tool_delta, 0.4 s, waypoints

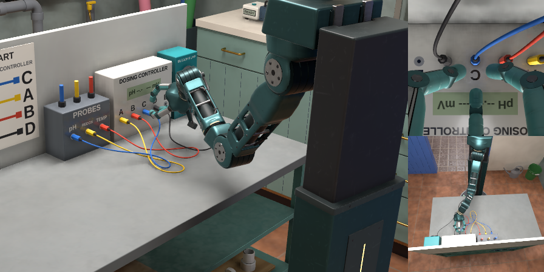R -117 748 1988, -66 50 56, -75 -43 -50, 31, tips 0 -23 152, 20 12 153, -21 12 152. Base. Camera 849, 2 39 92, 100 -4 0

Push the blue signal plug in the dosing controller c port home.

R512536415500500500501t500500501i500500500m501499500 B500500500
